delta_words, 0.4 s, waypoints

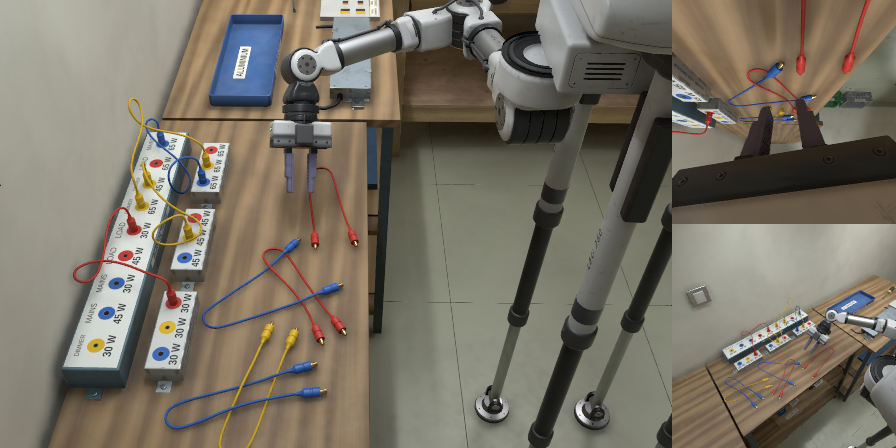R -74 877 1030, -1 75 -66, 97 17 17, 28. Base. Camera 1804, -1 69 73, 100 1 0

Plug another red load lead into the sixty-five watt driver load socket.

R right 24 down 53 near 13 tipnear 5 cw 5 tipright 11
